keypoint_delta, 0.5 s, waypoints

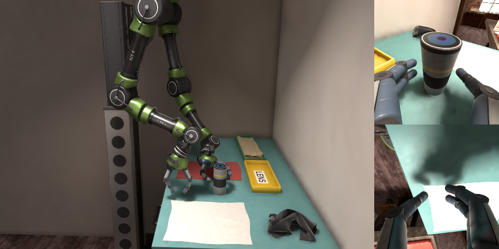R -39 639 1202, 4 98 -18, 100 -5 -4, 33, tips 0 -26 146, 12 25 146, -12 24 147. L 137 621 1272, 40 34 -85, -91 0 -42, 77, tips 0 48 145, 12 -47 147, -12 -47 147. Base. Camera 1491, 0 28 96, 100 1 0

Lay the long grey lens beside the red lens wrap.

R500500500495500501504500500t500500500i500501500m500501500 L501500499509500504491500496t500495500i500505500m500505500 B500500500
